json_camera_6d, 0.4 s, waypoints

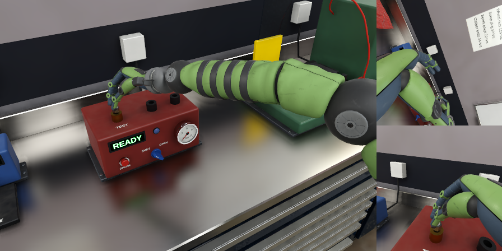R -208 -62 843, -60 60 52, -45 -80 40, 0, tips 15 33 146, 23 45 143, 6 50 144. L -333 23 330, 47 -61 64, 83 6 -56, 118, tips 15 27 141, 23 -110 144, 6 -110 144. Camera 649, -2 -82 -58
{"right": {"position": [-0.208, -0.062, 0.843], "rotation": [-0.661, -0.009, -0.750, -0.447, -0.798, 0.404], "gripper": 0.000, "thumb": [0.015, 0.033, 0.146], "index": [0.023, 0.045, 0.143], "middle": [0.006, 0.050, 0.144]}, "left": {"position": [-0.333, 0.023, 0.330], "rotation": [-0.299, -0.794, -0.530, 0.828, 0.060, -0.558], "gripper": 0.118, "thumb": [0.015, 0.027, 0.141], "index": [0.023, -0.110, 0.144], "middle": [0.006, -0.110, 0.144]}}

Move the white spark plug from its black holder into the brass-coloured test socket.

{"right": {"position": [-0.208, -0.047, 0.855], "rotation": [-0.664, -0.008, -0.747, -0.451, -0.793, 0.409], "gripper": 0.000, "thumb": [0.016, 0.044, 0.145], "index": [0.021, 0.038, 0.139], "middle": [0.006, 0.044, 0.141]}, "left": {"position": [-0.334, 0.023, 0.331], "rotation": [-0.298, -0.794, -0.530, 0.828, 0.061, -0.557], "gripper": 0.118, "thumb": [0.015, 0.027, 0.141], "index": [0.023, -0.110, 0.144], "middle": [0.006, -0.110, 0.144]}}
